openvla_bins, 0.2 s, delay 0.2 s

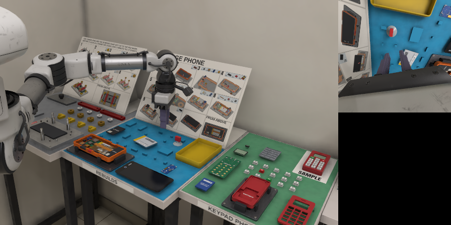R -16 37 1140, -3 92 38, -24 36 -90, 26. Base. Camera 550, 3 -92 -39

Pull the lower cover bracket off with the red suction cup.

143 136 126 127 151 138 61 128 128 128
